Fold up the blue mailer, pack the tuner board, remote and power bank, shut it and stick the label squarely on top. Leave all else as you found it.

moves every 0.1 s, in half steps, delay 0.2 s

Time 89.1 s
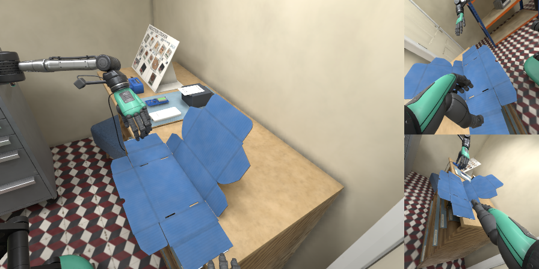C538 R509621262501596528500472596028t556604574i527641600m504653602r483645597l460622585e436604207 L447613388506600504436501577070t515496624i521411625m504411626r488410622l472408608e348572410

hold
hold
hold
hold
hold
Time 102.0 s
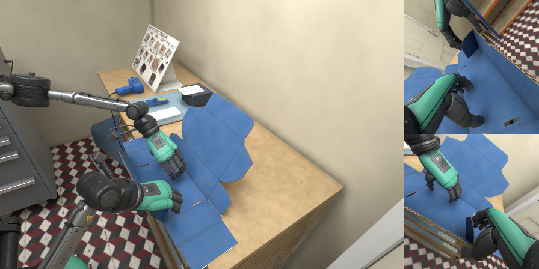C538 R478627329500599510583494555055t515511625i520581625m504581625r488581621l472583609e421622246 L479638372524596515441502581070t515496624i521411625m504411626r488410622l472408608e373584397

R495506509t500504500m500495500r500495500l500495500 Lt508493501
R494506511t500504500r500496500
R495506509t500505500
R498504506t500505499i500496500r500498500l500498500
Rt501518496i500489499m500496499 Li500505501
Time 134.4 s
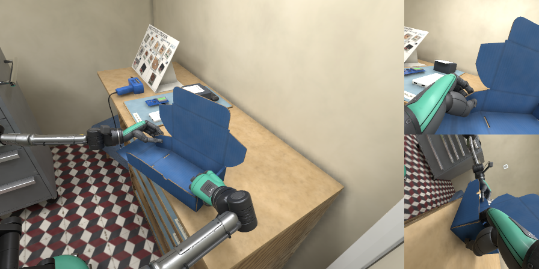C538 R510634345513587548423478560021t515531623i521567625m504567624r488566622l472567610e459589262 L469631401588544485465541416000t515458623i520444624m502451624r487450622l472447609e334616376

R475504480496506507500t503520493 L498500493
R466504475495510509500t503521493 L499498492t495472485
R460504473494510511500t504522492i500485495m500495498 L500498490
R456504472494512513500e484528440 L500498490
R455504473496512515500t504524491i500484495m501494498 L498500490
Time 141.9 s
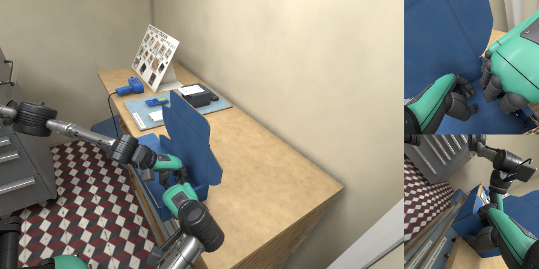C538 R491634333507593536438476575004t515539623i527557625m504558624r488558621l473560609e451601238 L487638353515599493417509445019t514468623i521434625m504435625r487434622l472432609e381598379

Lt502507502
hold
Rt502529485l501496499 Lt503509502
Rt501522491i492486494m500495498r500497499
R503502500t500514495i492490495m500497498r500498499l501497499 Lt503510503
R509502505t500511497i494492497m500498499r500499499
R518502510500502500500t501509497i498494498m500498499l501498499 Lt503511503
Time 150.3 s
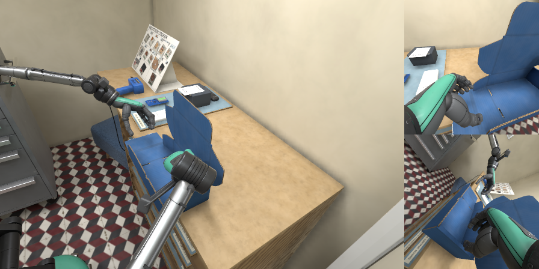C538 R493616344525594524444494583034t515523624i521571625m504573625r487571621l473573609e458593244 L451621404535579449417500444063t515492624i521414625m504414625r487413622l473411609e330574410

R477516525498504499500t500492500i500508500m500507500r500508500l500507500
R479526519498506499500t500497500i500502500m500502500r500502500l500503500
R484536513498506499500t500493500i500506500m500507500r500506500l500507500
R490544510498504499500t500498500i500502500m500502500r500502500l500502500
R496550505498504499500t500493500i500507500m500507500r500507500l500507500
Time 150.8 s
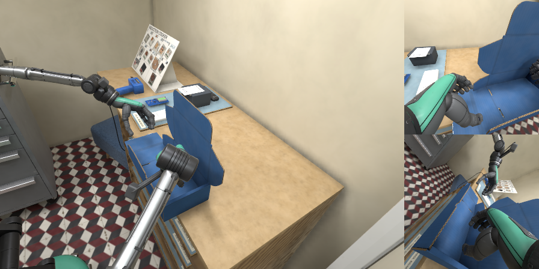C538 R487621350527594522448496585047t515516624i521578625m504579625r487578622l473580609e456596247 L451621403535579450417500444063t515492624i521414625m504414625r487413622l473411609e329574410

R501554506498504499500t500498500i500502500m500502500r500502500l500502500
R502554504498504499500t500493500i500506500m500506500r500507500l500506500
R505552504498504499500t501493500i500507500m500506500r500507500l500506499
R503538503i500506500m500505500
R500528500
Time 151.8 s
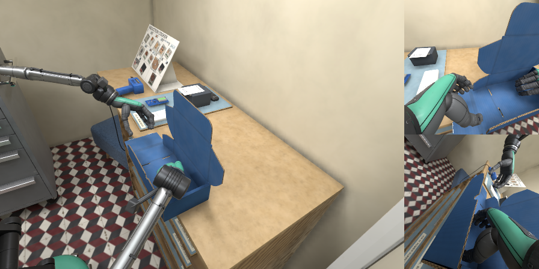C538 R487637352530594519451497587070t514504624i520589625m504589625r487590622l473590609e452601248 L451621403535579450417500444063t515492624i521414625m504414625r487413622l473411609e329573410

R504528498
Rt502501501i502502500
Rt503501501
R505528497i502503500
Ri502503500
Rt504501500 L506502502
Rt504501500i503503500 L507502504
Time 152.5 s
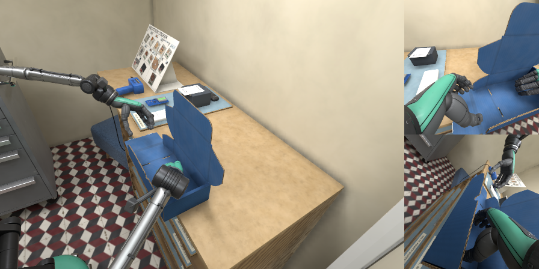C538 R487637352530593519451498587070t514504625i520588625m504589625r487590622l473590609e452601248 L451621403535579450417500444063t515492624i521414625m504414625r487413622l473411609e330574410

L509502505
hold
hold
Rt504501501i503503501
L507504504
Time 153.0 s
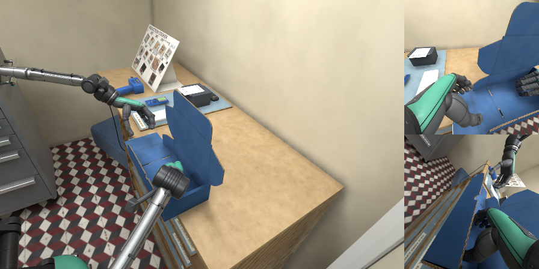C538 R487637352530593519451498587070t514504624i521589625m504589625r487590622l473590609e452601248 L452621403535579450417500444063t515492624i521414625m504414625r487413622l473411609e330574410

L528510513494500498500
Rt504501500i502504500 L553518520490502497500
Rt502503500i501501500m500499500 L569526520484502494500
Rt501510500i500496500m500497500 L569532513484502492500e565534486
Rt501516500i500493500m500496500 L560542503486502489500
Rt501513500i500494500m500498500 L545548493489502488500
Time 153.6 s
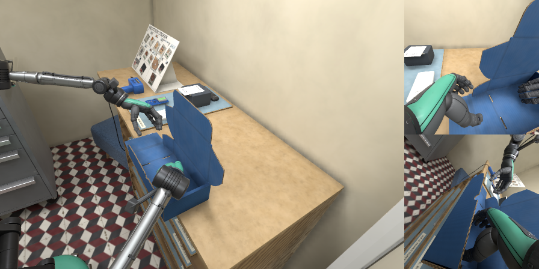C538 R487637352530593520451497587069t514504624i521589626m504589625r487590622l473590609e452601248 L460624406536575444417499445063t515492624i521414625m504414625r487413622l473411609e339579409

Rt502509500i501496500 L510540485492502494500
Rt503504500i501497500m500501500 L479518478497504497500
Rt503502500i501498500m500502500 L463504472501506498500
Rt503501500 L467502465502508501500
Rt503500500i501499500 L479502457509508505500
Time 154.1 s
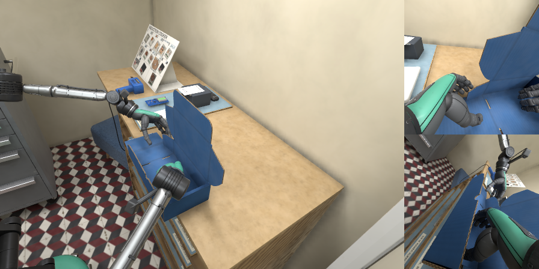C538 R487638352530593520451497587065t512508624i520589625m504586625r487590622l473590609e452601248 L466632403539567437415500447063t515492624i521414625m504414625r487413622l473411609e345586405

Rm500501500 L489502450516508508500
Rt503500501i501500501 L503500446524508509500i500502500
L513500446527506512500i500503500
Rt503499501 L528498448528500510500
Ri501501500 L535500454526494509500
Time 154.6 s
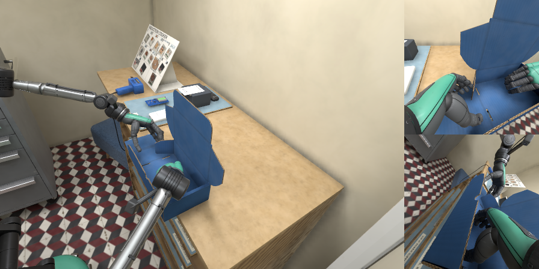C538 R487638352530593520451497587066t512507624i520588625m504588625r487590622l473590609e452601248 L460632390532577444412503453064t515492624i521412625m504414625r487413622l473411609e341582407

L545500464526490506500e550514489
Rm500501500 L551498472526490506500i501501500
L556500482526490509500i501500500
L556502489525488508500i501499500
L538502495516492506500
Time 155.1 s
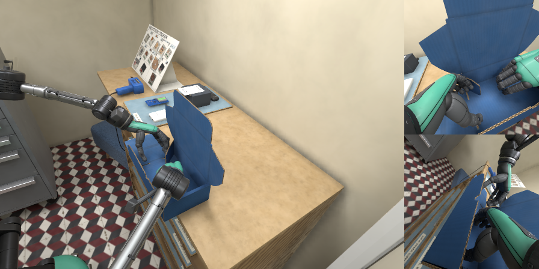C538 R487638352530593520451497587067t512507624i520588625m504589625r487590622l473590609e452601248 L470631381528589466414508450062t515492624i521416625m504414625r487413622l473411609e354585404

L514502501506498502500i500499500
L484504507491506498500
L461504512479510493500m501497501
L454504519475512492500i500499500
L456504526474512494500m500499500
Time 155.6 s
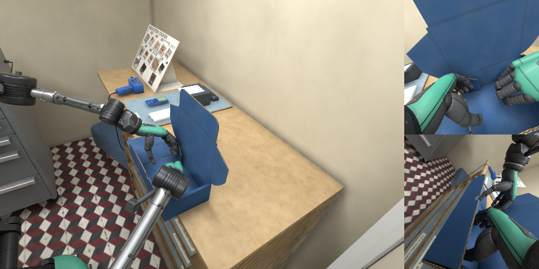C538 R487638352530593519451498587067t512507624i519588625m504589625r487590622l473590609e452601248 L474631380527592473416510447062t515492624i521415625m504415625r487413622l473411609e357586403

L461506532474510494500m500501500
L466506542474508494500
L473506548475506495500
L479500550481502495500e474480510
L475470547501500496500
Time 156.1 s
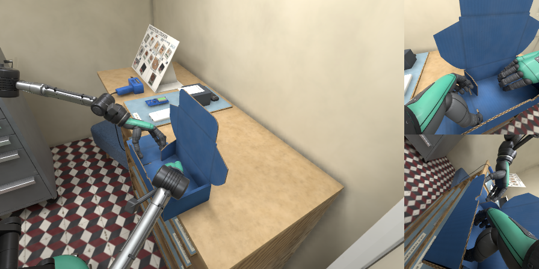C538 R487638352530593519451498587067t512507624i519588625m504589625r487590622l473590609e452601248 L462631387530581449411504454064t515492624i521414625m504414626r487413622l473411609e341581408

L465442539520500498500
L445440520534500500500
L425462503537500499500
L412488487537500499500
L410508478536500501500
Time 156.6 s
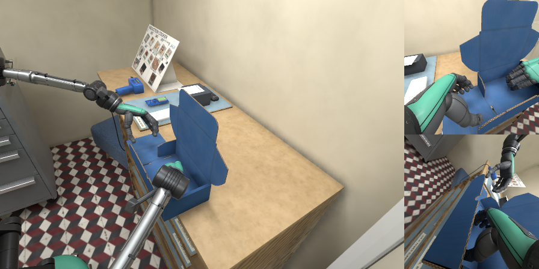C538 R487638352530593519451498587067t512507624i519588625m504589625r487590622l473590609e452601248 L451622396532585459412512455064t515492624i521414625m504414626r487413622l473411609e327571410

L416528467536500501500
L425544462537498499500
L445558457537498499500
L470566457537498499500
L506572461537498499500
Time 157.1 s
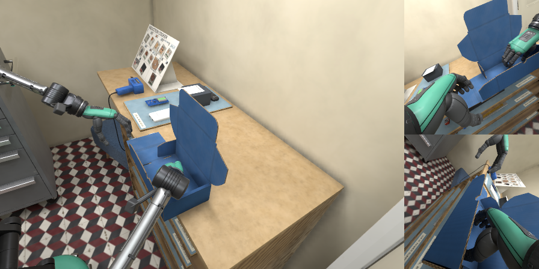C538 R487638352530593519451498587067t512507624i519588625m504589625r487590622l473590609e452601248 L430625391533593485412525459064t515492624i521414625m504414626r487413622l473411609e313564408

L533570470535498498500
L546546491
L547516515508500499500
L549500525500500503500
L552496522496500507500e542510506
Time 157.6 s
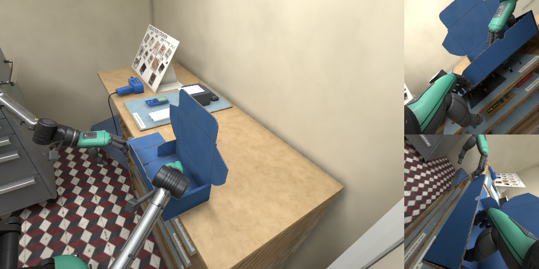C538 R487638352530593519451498587067t512507624i519588625m504589625r487590622l473590609e452601248 L431641384535593513413537467064t515492624i521414625m504414626r487413622l473411609e319579406

L555490512492500516500m500499499e555504509
L554482503487500523500
L550474489481496526500
L544472482480492525500
L540470473479488522500i500498500
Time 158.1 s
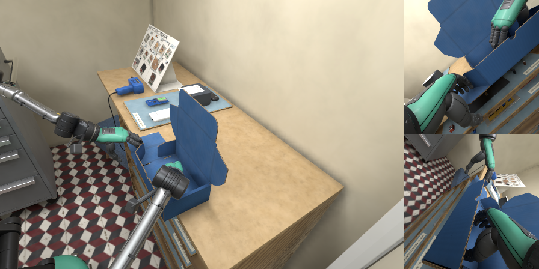C538 R487638352530593519451498587067t512507624i519588625m504589625r487590622l473590609e452601248 L443639387526596509410527466063t515492624i521415625m504414625r487413622l473411609e331582407

L535474470482484519500
L529480462488482511500i500498500
L524488455496482505500
L517496451500486500500
L509500451500490500500
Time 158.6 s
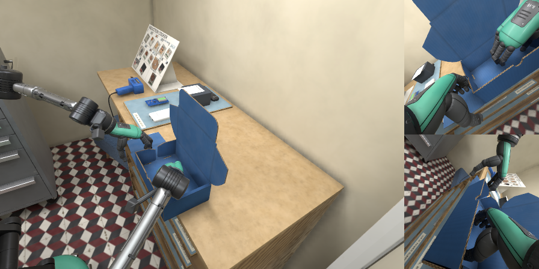C538 R487638352530593519451498587067t512507624i519588625m504589625r487590622l473590609e452601248 L452632378509599495413505451064t515492624i521413625m504413625r487413622l473411609e349585405

L499504450e522510489
L491504454i500501500
L493504471
L499504492i500502500
L509502520
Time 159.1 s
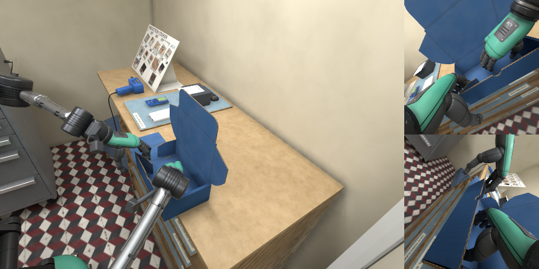C538 R487638352530593519451498587067t512507624i519588625m504589625r487590622l473590609e452601248 L452631367509599496416505446065t515492624i521412625m504413625r487413622l473411609e354588402

L515500541i501502500
L514500553500502500500i501502501
L504502555500506500500
L494506555500514500500i500502500
L485510550501518498500i500500499
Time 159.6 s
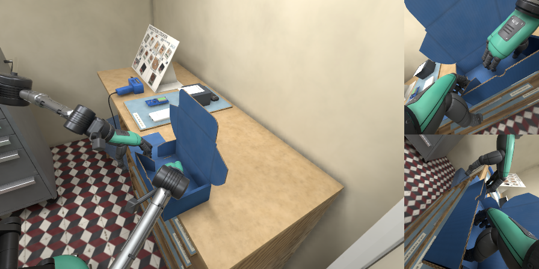C538 R487638352530593519451498587067t512507624i519588625m504589625r487590622l473590609e452601248 L453631373509599496415505447064t515492624i521414626m504413625r487413622l473411609e351586404

L479516545507516495500
L475520537509512492500
L484516523508508494500
L495508509
hold
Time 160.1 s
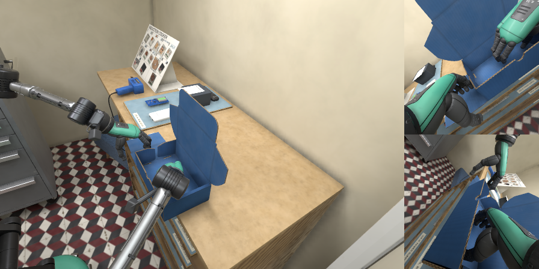C538 R487638352530593519451498587067t512507624i519588625m504589625r487590622l473590609e452601248 L448634384513599499410511458064t515492624i522414625m504413625r487413622l473411609e340582407

hold
hold
hold
hold
L503502500
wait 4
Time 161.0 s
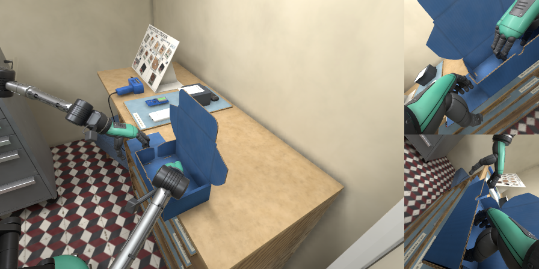C538 R487638352530593519451498587067t512507624i519588625m504589625r487590622l473590609e452601248 L448634385513599500410512459064t515492624i522414625m504413625r487413622l473411609e339582407

Le493528486
Le489550475
Le487562466
Le489560463
L503502503e492562457
Le494564451
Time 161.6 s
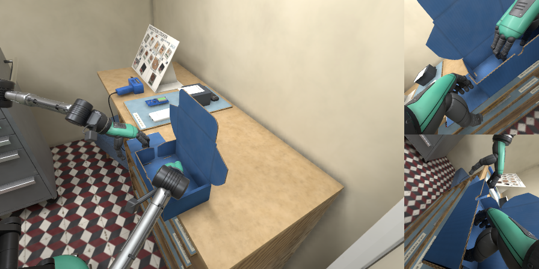C538 R487638352530593519451498587067t512507624i519588625m504589625r487590622l473590609e452601248 L448634384513599499409512459064t515492624i522414625m504413625r487413622l473411609e337593401

Le497566443
Le501566436
L503502503e504564429
Le509560422
L503504503e513554418
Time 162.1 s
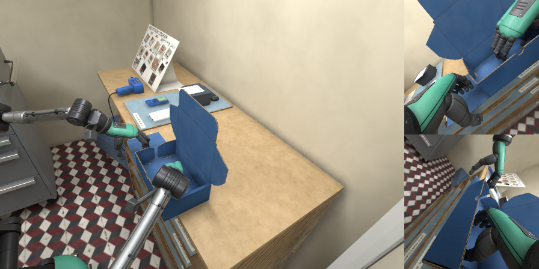C538 R487638352530593519451498587067t512507624i519588625m504589625r487590622l473590609e452601248 L448634384513599499410512459064t515492624i522414625m504413625r487413622l473411609e337610386

Le511536442
hold
hold
hold
L489498504488498493500t500501500r500499500l500499500
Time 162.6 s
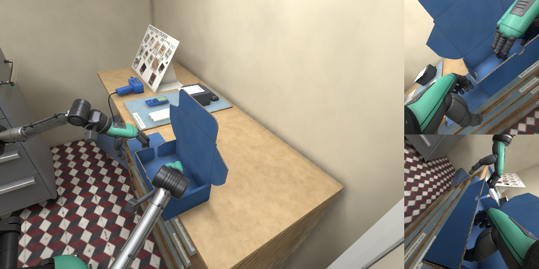C538 R487638352530593519451498587067t512507624i519588625m504589625r487590622l473590609e452601248 L448634385513599499410512459064t515492624i522414625m504413625r487413622l473411609e339617375

L474494507474496484500i499499500
L461492509467494481500
L460494511466492482500t500501500m500499500r500499500
L458502510466494482500
L457508511466494482500t500501500i500499500l500499500
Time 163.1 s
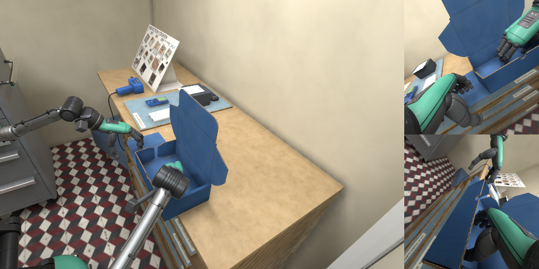C538 R487638352530593519451498587067t512507624i519588625m504589625r487590622l473590609e452601248 L442633385524596483412514454065t515493624i521413625m504413625r487413622l473411609e331617373

L454512512466494482500
L453514513466494482500t500501500m500499500r500499500
L455522514467494481500l500499500
L456526516467494481500t500501500i500499500
L459530518466494482500
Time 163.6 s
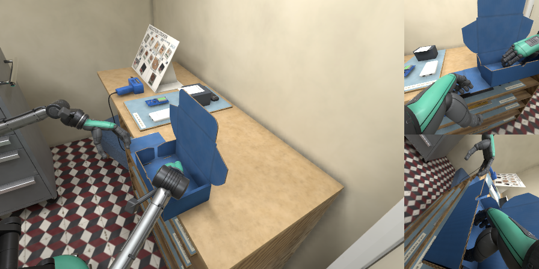C538 R487638352530593519451498587067t512507624i519588625m504589625r487590622l473590609e452601248 L429635387543579456418513444067t515494624i521412625m504412625r487411622l473409609e311616365

L465532520466496482500t500501500m500499500r500499500l500499500
L474534522466496482500
L481534523466494482500t500501500i500499501m500499501
L488534524465494479500
L495532525465494479500t500501500i500499500m500499500r500499500l500499500
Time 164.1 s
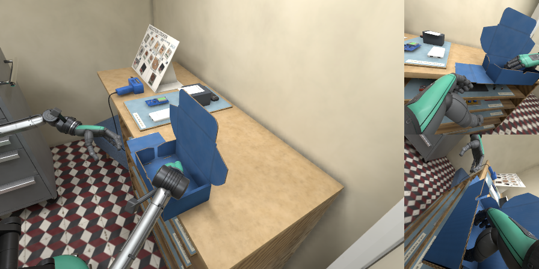C538 R487638352530593519451498587067t512507624i519588625m504589625r487590622l473590609e452601248 L420642392556555438423508437069t515495624i521411625m504411625r487410622l473409609e306615359

L504530524467496481500
L509526523468496482500
L517522524470496483500
L525516523475496487500
L534508525
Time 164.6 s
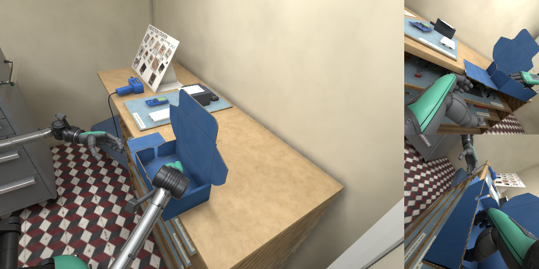C538 R487638352530593519451498587067t512507624i519588625m504589625r487590622l473590609e452601248 L421647396566527430427503432071t515496624i521410625m504410625r487410622l473409609e314620355

L538498523496498499500
L529474518500500500500
L516452508502500501500
L513444500514496501500
L516450493529492503500t500499500i500501500
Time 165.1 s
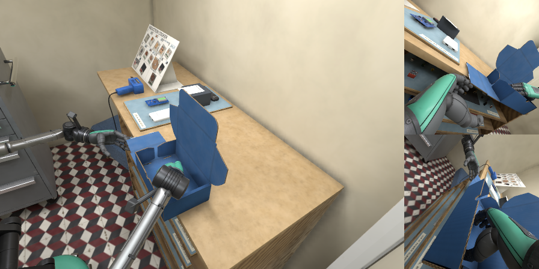C538 R487638352530593519451498587067t512507624i519588625m504589625r487590622l473590609e452601248 L428643402568518429427501431071t515496624i521410625m504410625r487410622l473409609e322621359

L527454489536490501500t501500500i501501500m500501500
L538456485538490501500r500501500l499500500
L548462483538490501500
L549466481538490501500t500499500i500501500
L551472479538490501500m500501500r500501500
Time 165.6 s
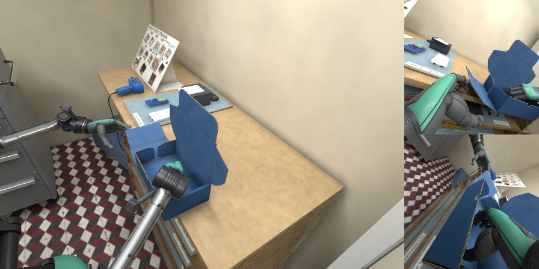C538 R487638352530593519451498587067t512507624i519588625m504589625r487590622l473590609e452601248 L435632399573538443433521429069t515496624i521412625m504411625r487410622l473410609e318621358

L552476478538490501500t499500500m500501500l500499500
L553482476538490501500t500499500m500501500
L553490476537490502500t500498500i501500500m500502500r500502500
L552492475537494502500t500496500i501503500m500501500
L550488477536498504500t500492500i500505500m500502500r500502500l500501500
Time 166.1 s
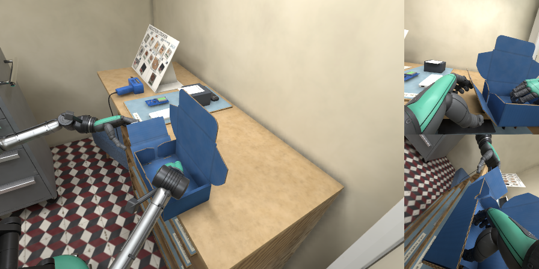C538 R487638352530593519451498587067t512507624i519588625m504589625r487590622l473590609e452601248 L446626395576553463439542433067t515495624i520413625m504412625r487411622l473410609e321622357

L546484476533506507500t500489500i500506500m500503500
L543482473531516510500t500502500i500498500m500501500
L537488474527524512500i501495500
L532492477521530512500i501493500m500499500e521486559
L525494479521532512500
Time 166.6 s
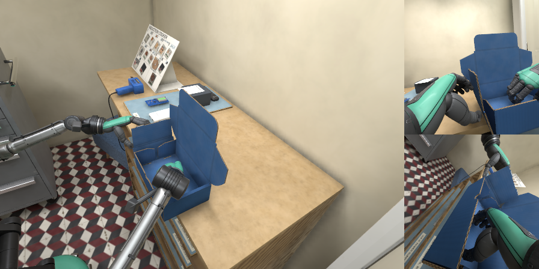C538 R487638352530593519451498587067t512507624i519588625m504589625r487590622l473590609e452601248 L457622388571566477432557455060t515490625i520416625m504414625r487413622l473411609e331623359

L521496484522532511500
L519500487522530511500
L517502488523528513500t500499500i502501500m500501500r500501500l500501500
L516504490524528515500t500495500i501503500
L518506491523530516500t500491500i501506501m500502500r500502500l500502500
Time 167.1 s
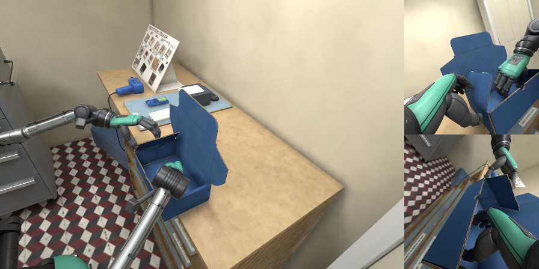C538 R487638352530593519451497587067t512506624i519587625m504589625r487590622l473590609e452601248 L461621384557578474418556486064t515492624i520412625m504414625r487414622l473412609e336617374

L518508494522530518500t500489500i501507501m500503500
L518508494522528518500t500494499i501506500m500503500r500502500l500502500
L516508493522528518500t500505500i501502500m500501500
L515508494522528518500i501502500m500501500r500502500l500501500
L517510498520528519500t500506500
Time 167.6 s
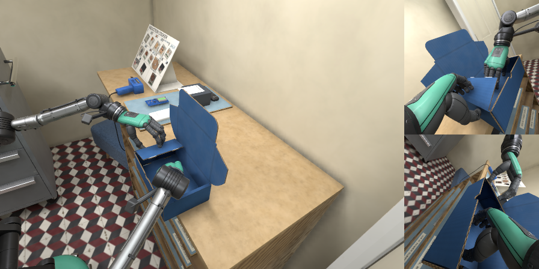C538 R487638352530593519451498587067t512507624i519588625m504589625r487590622l473590609e452601248 L464623382539589479412543518051t515484624i521418625m504417625r487416622l473415609e345611384

L517510498519530521500t500501500m500502501r500502500l499502500
L518510500516530521500t500495500i500502500m500500501
L518510500515530520500t501490499i499503499m500501500r500502500l500502500
L517510501515530520500t501488499i499505500m500502500
L516510500514528517500t500502500i499500500l500501500
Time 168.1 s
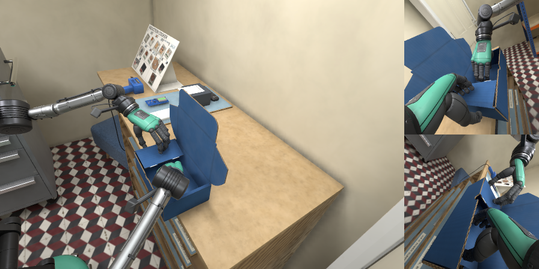C538 R487638352530593519451498587067t512507624i519588625m504589625r487590622l473590609e452601248 L466625381519597487415523547049t515484624i521420625m504419625r487418622l472417609e358603390

L512506502510518513500t499506501i500499501
L507504501503508505500t499507501i501498500m500500501
L503504503t500502500
hold
L503506503502500501500r500502500l500501500
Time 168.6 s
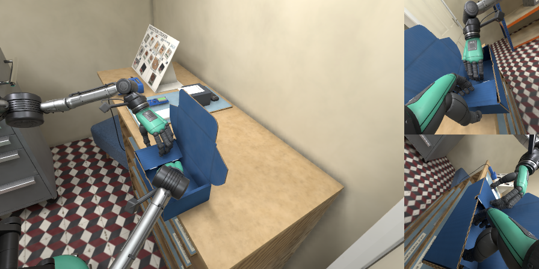C538 R487638352530593519451498587067t512507624i519588625m504589625r487590622l473590609e452601248 L468625381510599492421513560051t515487625i521421626m504420625r487419622l472418609e366599391

L507510504510510503500t500494500i500503500m500502500
L512516505517520504500t501487498i499507499m500503499r500503500l500503500
L513518506523526503500t502477496i499513498m500506499l500502500
L513520506526526503500t502477494i500513498m500507499r500507500l500507500
L513520506523524501500t500487497i500505499m500505500
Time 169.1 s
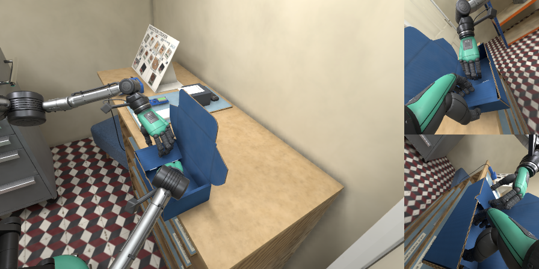C538 R487638352530593519451498587067t512507624i519588625m504589625r487590622l473590609e452601248 L468626382508600499427507568039t516478624i521426625m504423624r487422622l473420609e368597391

L516524506517524496500t500486497i500507499m500507500r500507500l500507500
L516528508512522489500t499485497i499508499m500505500r500505500l500505500
L514530511506520484500t500483496i500508499m500505499r500504500l500504500
L508526512497516482500t500481495i500508499m500504499r500504500l500504500
L505522512490510481500t500481494i500507498m500504499r500504500l500504500
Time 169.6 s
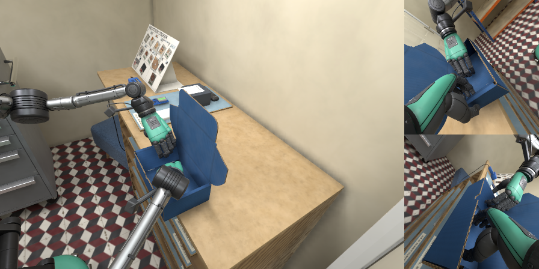C538 R487638352530593519451498587067t511506624i519588625m504589625r487590622l473590609e452601248 L470631385515598513445498583021t517470623i521436624m504432624r487432622l473430609e371595390

L503522513487508479500t500481494i499508498m500504500r500504500l500504500
L501526514484506479500t500481494i499511498m500504500
L502530517485506480500i499513497
L503532518487506481500t501481493r500505498l500501500
L504532517492502488500t501481493m500506498
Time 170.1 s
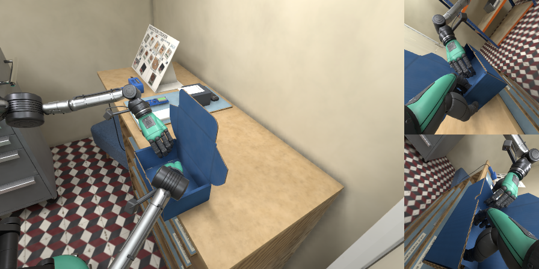C538 R487638352530593520451497587067t511507624i518589625m504589625r487590622l473590609e452601248 L470632386534594500453517587016t517465622i521433625m504434625r487435622l473435609e366599390

Lt501481492i500516495r501506498
hold
Lt501480492i500518495m501508497
L508528509t501479491i499519494
Lm500509497
L508528509497498503500t502478490i499520494
L507528511487502500500t502477490
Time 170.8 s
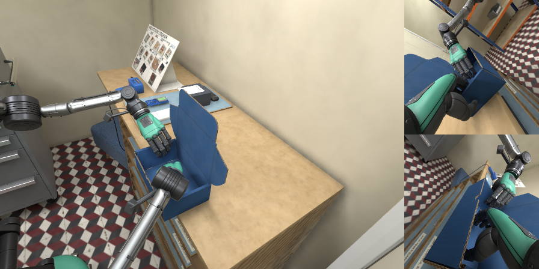C538 R487638352530593520451497587067t510507624i519589625m504589625r487590622l473590609e452601248 L470633387539592495456523587015t517462621i521432625m504433625r488434622l473435609e365600389

L505528512477506497500t502476489i499521494m501510497
L504528514474506491500
L505526512475506490500t502475488i499522493m501511496l500502500
L506526508482502493500
L508524506493498499500
